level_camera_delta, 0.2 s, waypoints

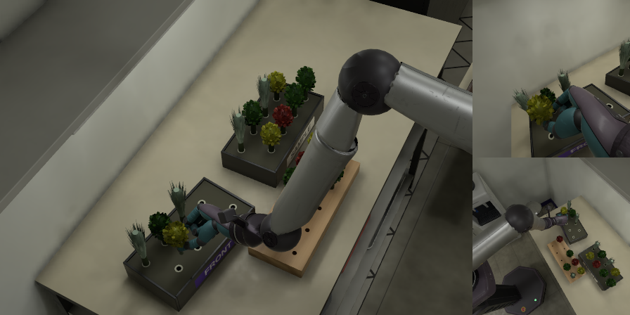R -177 1113 677, -76 60 -25, -30 1 95, 2, tips 15 33 124, 16 57 126, 7 44 67, -9 40 59, -21 38 54. Base. Camera 1257, -5 78 62, 100 6 0

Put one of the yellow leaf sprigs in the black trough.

R490520488495500501499t500506498i502493497m500500500r500500500l500501501 B500500500
